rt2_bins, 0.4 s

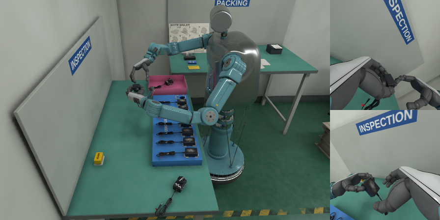R 588 158 249, -9 76 -64, 100 5 -8, 56, tips 15 11 124, 21 82 125, 4 82 126. L 607 237 240, -5 -100 3, -99 5 13, 33, tips 16 -24 124, 22 -71 125, 4 -72 125. Base. Camera 492 1320 838, -3 -82 -57, -100 4 0

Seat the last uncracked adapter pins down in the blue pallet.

0 139 159 113 135 138 111 105 128 128 128 128 128 128 128 128 128 127 128 128 127 128 128 207 128 128 128 128 128 128 128 128 128 128 128 128
